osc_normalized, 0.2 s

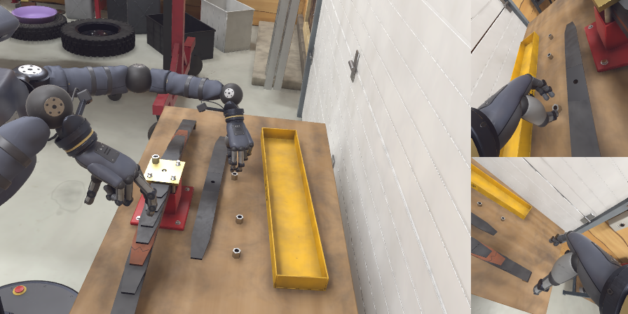R 491 -289 320, 0 0 -100, 100 0 0, 96, tips 15 -12 123, 23 106 124, 6 106 125, -10 40 66, -21 39 60. L 667 293 56, 0 0 -100, -42 91 0, 29, tips 14 -24 124, 24 -68 125, 6 -69 125, -10 -42 60, -22 -41 53. Base. Camera 731 -984 892, -4 85 -53, 99 10 8

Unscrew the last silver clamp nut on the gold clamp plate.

[0.000, 0.000, 0.000, 0.000, 0.000, 0.000, -1.00, 0.000, 0.000, 0.000, 0.000, 0.000, 0.000, 0.000, 0.000, 0.000, 0.000, 0.000, 0.000, 0.000, 0.000, 0.000, -0.158, -0.105, 0.247, 0.005, 0.010, -0.517, 0.34, 0.000, 0.000, 0.000, 0.000, 0.000, 0.000, 0.000, 0.000, 0.000, 0.000, -0.006, -0.004, 0.001, 0.008, 0.021, 0.000, 0.000, 0.000]
